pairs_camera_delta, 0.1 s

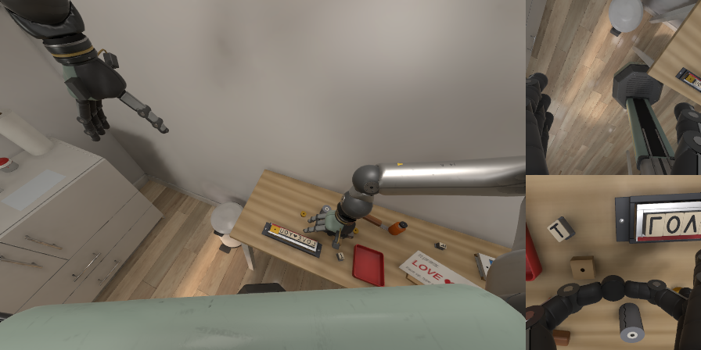R 253 219 660, 0 61 79, -93 -28 22, 18, tips 0 -19 129, 23 87 141, 0 17 130, -23 79 144. L -319 -112 421, 0 61 79, 100 -3 3, 126, tips 0 76 145, 23 -74 147, 0 -74 147, -23 -74 147. Base. Camera 729, 0 -61 -79

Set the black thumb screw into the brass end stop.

R: position x=-37 y=-5 z=+3 rotation rx=-0.1 ry=-12.3 rz=-16.0 grip=-14 thumb thumb_x=+0 thumb_y=+6 thumb_z=-2 index index_x=+0 index_y=+0 index_z=+0 middle middle_x=+0 middle_y=-9 middle_z=-4 ring ring_x=+0 ring_y=+0 ring_z=+0 | L: position x=-1 y=+0 z=+1 rotation rx=+0.0 ry=+0.1 rz=+0.0 | base forward=+0 left=+0 turn_left=+0.0
